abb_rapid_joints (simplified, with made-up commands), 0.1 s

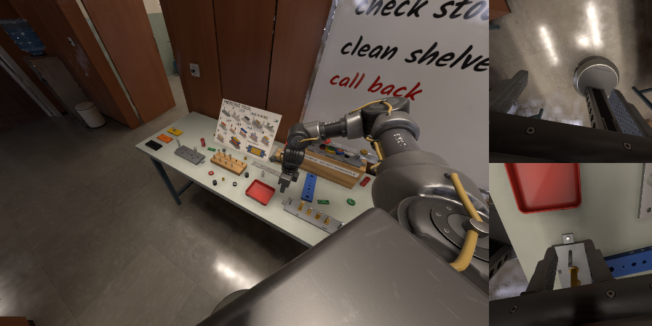R joints 86 58 -115 105 -63 -9 -79, 439 -418 112, 0 0 -100, 56 -83 0, 37. L joints -27 138 29 105 -70 38 136, 466 431 469, 0 0 -100, 0 -100 0, 110. Torso joints 901. Base. Head -28 46. Camera 123 -37 748, 61 -33 -72, -47 -88 0
T_ROB_R: MoveAbsJ [85.8,57.9,-115.1,105.3,-62.7,-9.5,-78.5], v10, fine, tool0;
T_ROB_R: g_MoveTo 37.2;
T_ROB_L: MoveAbsJ [-26.9,137.9,29.3,105.2,-69.9,37.8,135.8], v10, fine, tool0;
T_ROB_L: g_MoveTo 110.0;
Set_torso [901.1];
Set_base [0.0,0.0,0.0];
Set_head [-27.9,45.9];

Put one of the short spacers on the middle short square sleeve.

T_ROB_R: MoveAbsJ [85.9,57.7,-115.1,105.6,-63.0,-9.5,-78.1], v500, fine, tool0;
T_ROB_L: MoveAbsJ [-26.9,137.8,29.1,105.0,-69.9,37.8,135.5], v300, fine, tool0;
Set_base [32.1,1.6,6.1];
